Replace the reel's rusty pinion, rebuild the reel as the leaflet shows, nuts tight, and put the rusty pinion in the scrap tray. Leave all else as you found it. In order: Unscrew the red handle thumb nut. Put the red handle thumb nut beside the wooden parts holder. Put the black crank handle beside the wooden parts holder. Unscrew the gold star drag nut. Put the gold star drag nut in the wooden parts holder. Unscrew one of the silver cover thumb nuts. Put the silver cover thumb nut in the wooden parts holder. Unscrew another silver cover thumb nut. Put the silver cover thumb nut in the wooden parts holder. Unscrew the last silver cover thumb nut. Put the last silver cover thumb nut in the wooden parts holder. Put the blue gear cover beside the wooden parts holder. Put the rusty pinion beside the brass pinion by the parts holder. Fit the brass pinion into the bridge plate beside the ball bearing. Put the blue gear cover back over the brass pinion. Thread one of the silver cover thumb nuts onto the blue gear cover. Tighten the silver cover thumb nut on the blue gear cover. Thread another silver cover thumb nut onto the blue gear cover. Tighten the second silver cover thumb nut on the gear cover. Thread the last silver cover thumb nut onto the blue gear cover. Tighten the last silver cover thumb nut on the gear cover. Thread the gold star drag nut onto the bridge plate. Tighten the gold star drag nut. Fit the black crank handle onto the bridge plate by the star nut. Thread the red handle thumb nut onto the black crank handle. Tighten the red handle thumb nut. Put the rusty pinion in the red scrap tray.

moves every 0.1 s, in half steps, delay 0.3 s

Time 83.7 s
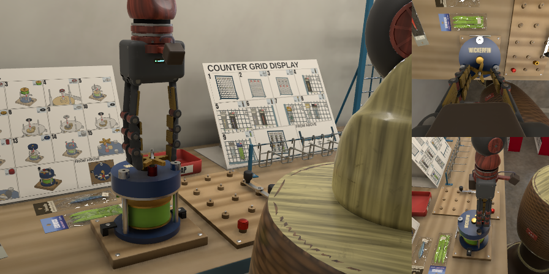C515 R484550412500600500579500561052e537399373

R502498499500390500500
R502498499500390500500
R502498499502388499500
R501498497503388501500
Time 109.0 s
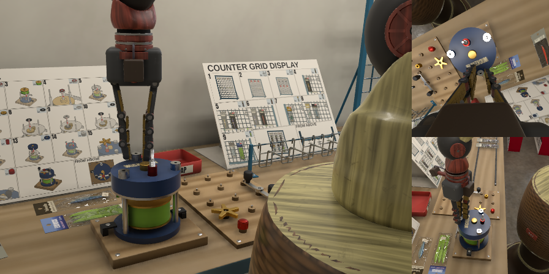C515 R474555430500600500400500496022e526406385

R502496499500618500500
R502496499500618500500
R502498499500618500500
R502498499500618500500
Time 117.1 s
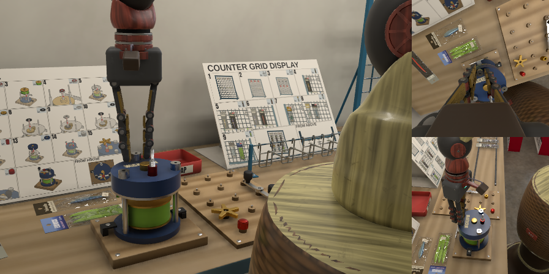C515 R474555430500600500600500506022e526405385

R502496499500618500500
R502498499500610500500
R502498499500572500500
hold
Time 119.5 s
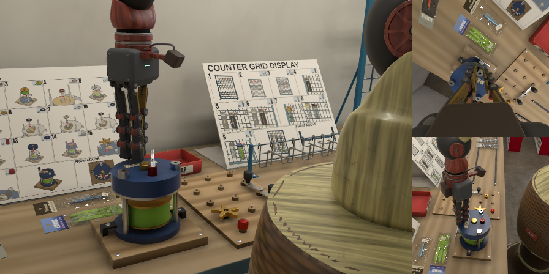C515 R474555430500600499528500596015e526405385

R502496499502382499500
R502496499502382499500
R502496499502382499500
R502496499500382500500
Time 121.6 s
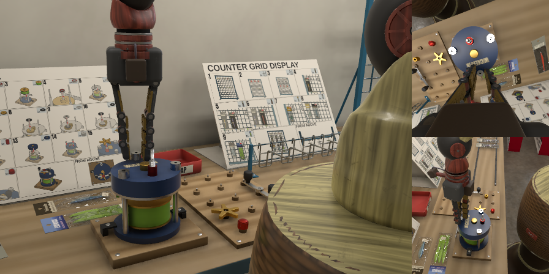C515 R474554430500600500401500486022e526405385

R502498499500618500500
R502496499500618500500
R502496499500618500500
R502496499499618503500
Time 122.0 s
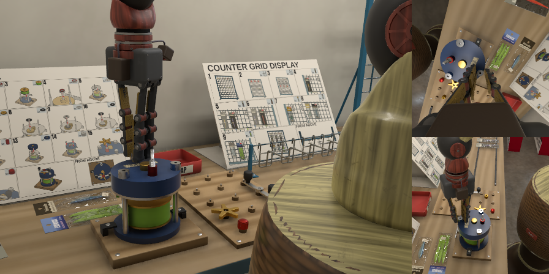C515 R474555430500600500422500563022e526405385

R504498499499616503500
R504498499500616500500
R504496499499618498500
R501496497500618500500
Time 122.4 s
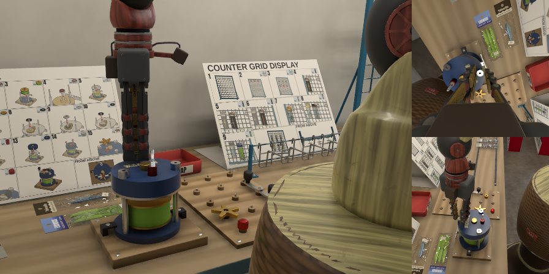C515 R474554430500600500494500600022e526405385

R502496499500618500500
R502498499498618501500
R502496499498618501500
R501498497500616500500
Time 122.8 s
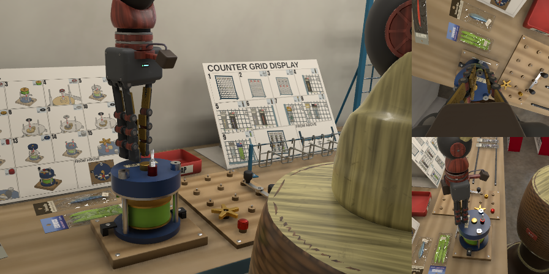C515 R474554430500600500570500572022e526405385

R501496497500616500500
R501498497501618502500
R502496499501618502487
R502498499500618500500
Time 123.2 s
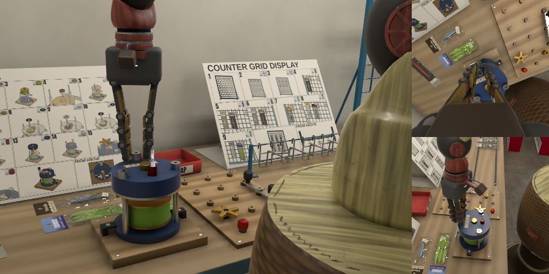C515 R474554430500600500600500497022e526405385

R502496499500610500500
R501498497500572500500
hold
hold
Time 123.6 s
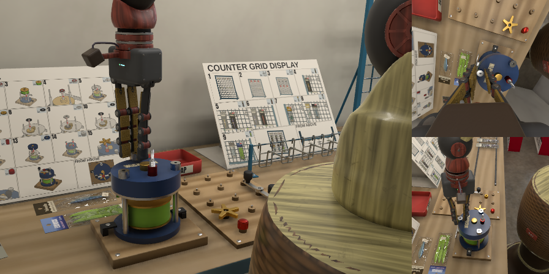C515 R474554430500600500573500432022e526405385

hold
hold
R502496499
hold
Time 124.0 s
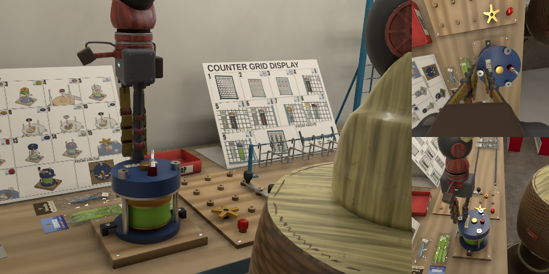C515 R474555430500600500538500408016e526405385

hold
R502496499500454500500
R502496499500408500500
R502496499500384500500
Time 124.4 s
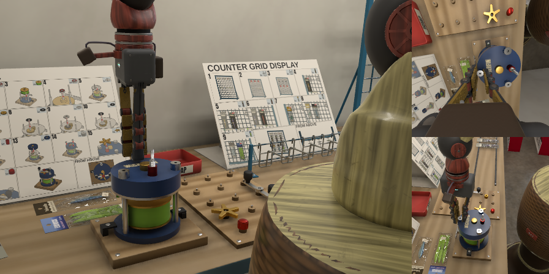C515 R474555430500600500539500408015e526405385

R502496499500384500500
R502496499500384500500
R502496499500382500500
R502494499500382500500
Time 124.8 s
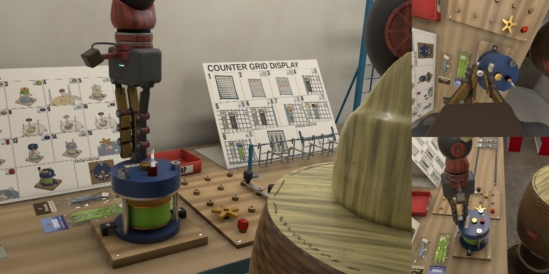C515 R474555430500600500579500438015e526405385

R502494499500382500500
R502494499502382499500
R502494499502382499500
R502494499500382500500
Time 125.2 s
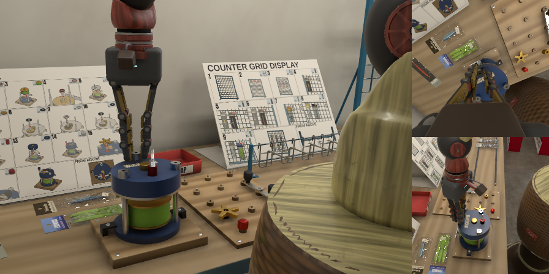C515 R474555430500600500600500506015e526405385

R502494499500384500500
R502494499500382500500
R502494499502382499500
R502494499502382499500
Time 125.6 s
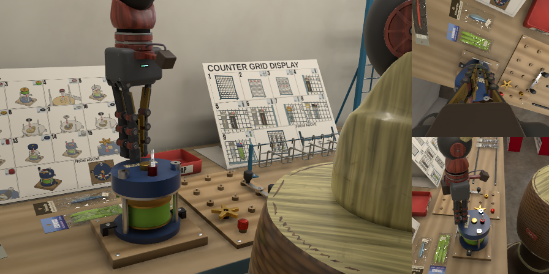C515 R474554430500600500555500584015e526405385

R502494499500384500500
R502494499500382500500
R504494499500382500500
R502492499502382499500
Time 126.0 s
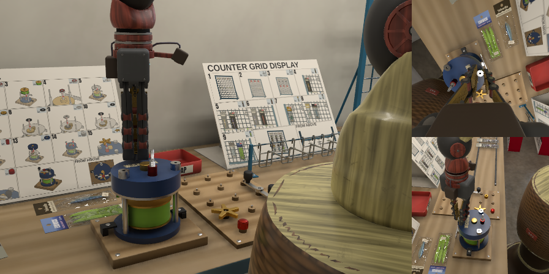C515 R474554430500600500475500597015e526405385

R502492499502382499500
R502492499503382501500
R502492499501384502500
R502492499500384500500
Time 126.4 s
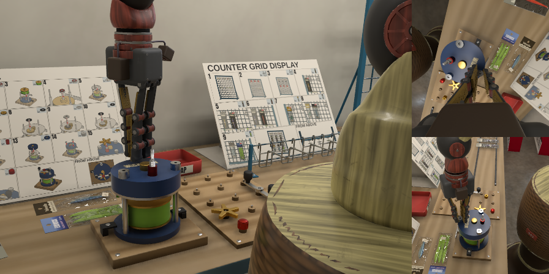C515 R474554430500600499417501556015e526405385

R502492499500390500500
R502492499500428500500
R503492501503470501500
hold
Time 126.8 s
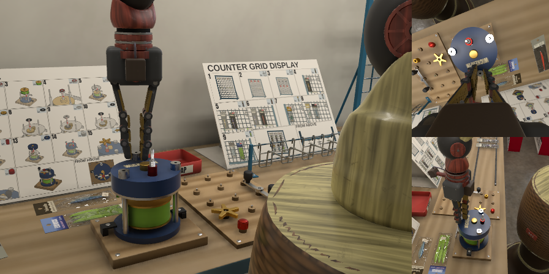C515 R474554430500600500405500468015e526405385

R502498499500500500500
hold
hold
R502480499500508500500
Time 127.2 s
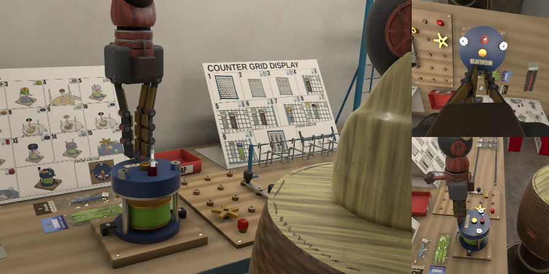C515 R474554430500600500421500439015e527405384

R506464500500524500500
R522462509500560500500
R545474518500592500500
R556486527500610500500
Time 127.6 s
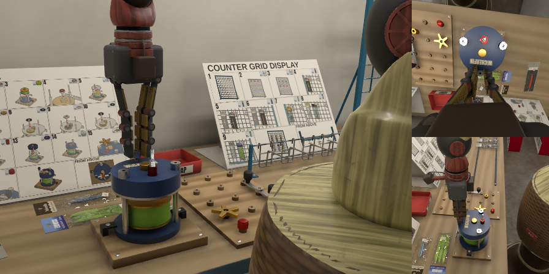C515 R474553430500600500420500440015e527405384

R559494530500614500500
R559506528499614498500
R556514527499614498500
R554524526499614498500
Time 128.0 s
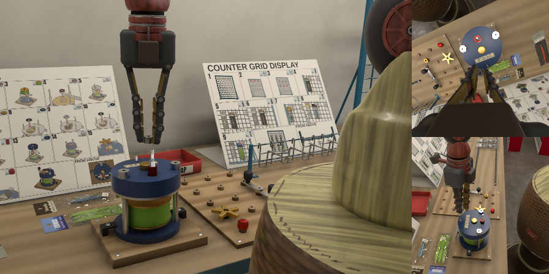C515 R481547433499600500400499493015e533402383

R549530525502616499500
R546536522502616499500
R543540521502614499500
R543544519500614500500
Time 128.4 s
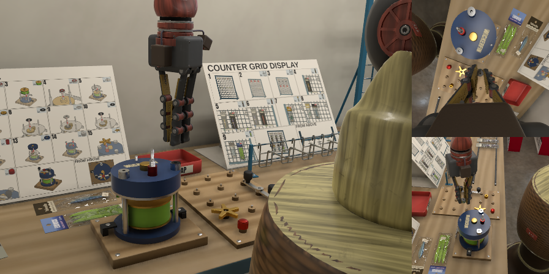C515 R492550439500600499426500567015e536402386

R540548518500614500500
R536548517500614500500
R535548515500614500500
R530548513500612500500
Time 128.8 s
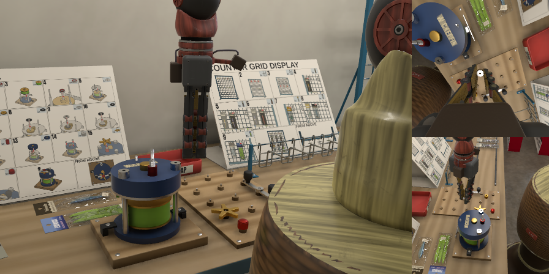C515 R501559444500600500498500600015e536406392

R524546508500604500500
R513534502502566499500
R504518499502528499500
R501506497
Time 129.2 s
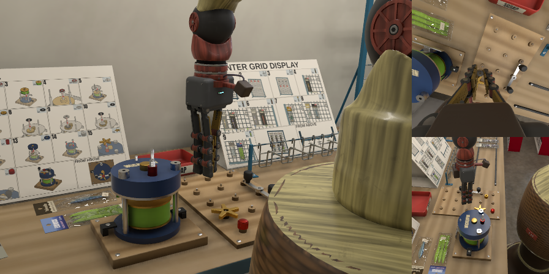C515 R508570448500600499570501571015e535411400

R501500497
hold
hold
hold
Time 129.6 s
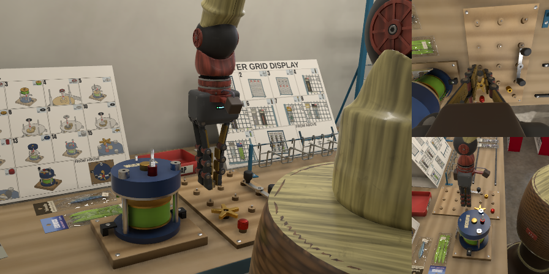C515 R509575448500600500588500547015e534414404

hold
hold
R501496496
hold
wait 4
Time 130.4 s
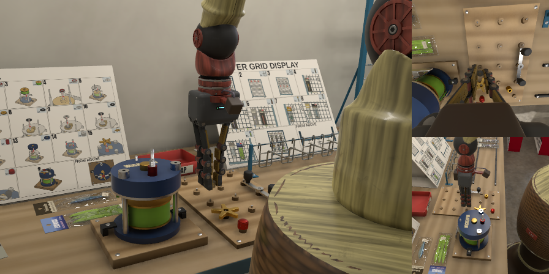C515 R509575448500600500588500547015e534414404

hold
R499510498
R499524498
R501534497
R501530497
R501522497
R501514497
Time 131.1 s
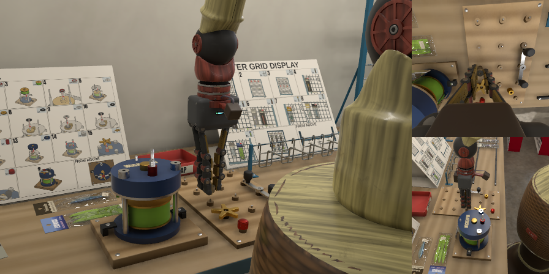C515 R509579448500600500588500547015e533416406

R501506497
hold
hold
R501498497500500500510
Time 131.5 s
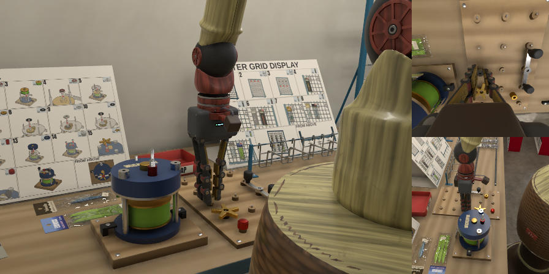C515 R509584448500600500588500547015e531419409

R501498497500500500508
hold
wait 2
R501496497
hold
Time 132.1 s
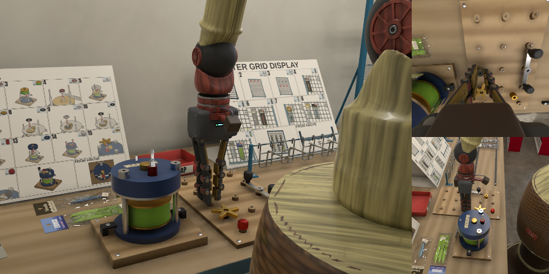C515 R509584448500600500588500547015e531420409

hold
hold
R501478497
R499458496500504500500
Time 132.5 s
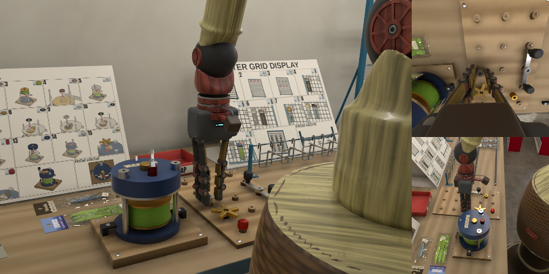C515 R509584448500600500588500547023e531419409

R491434486500532500500
R482420472500564500500
R468406464500580500500
R463402456498584501500
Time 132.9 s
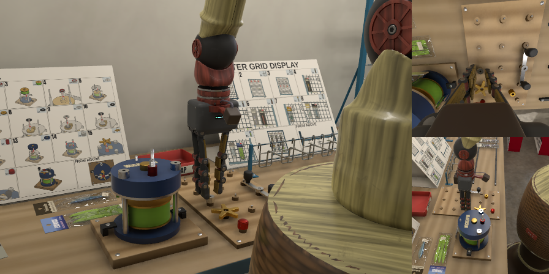C515 R509579448500600500590500545023e532417406

R457404451498586501500
R454408448498588501500
R448416442498586501500
R441424436498586501500
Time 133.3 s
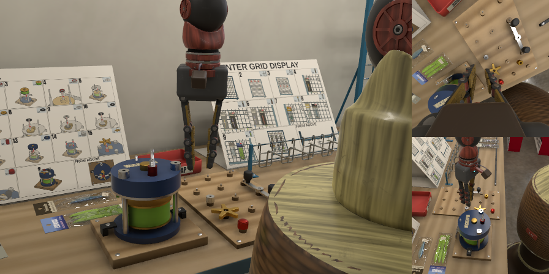C515 R503560441500600501600500491023e536406392

R436440425496586501500
R430454421496586501500
R427474418496586501500
R428490421498586501500
